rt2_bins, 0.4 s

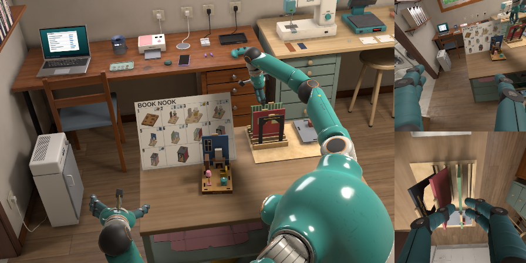R 494 -586 1064, -14 -13 -98, 64 -77 1, 17, tips 0 -18 146, 12 16 147, -12 17 147. L 464 361 1271, 62 -66 -43, -78 -56 -26, 126, tips 0 75 145, 12 -74 147, -12 -74 147. Base. Camera -247 941 2152, 47 -65 -59, -83 -55 -7

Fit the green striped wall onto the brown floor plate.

0 126 126 110 130 128 128 220 128 128 128 128 128 128 128 128 128 128 128 128 128 128 128 0 128 128 128 128 128 128 128 128 128 128 128 128
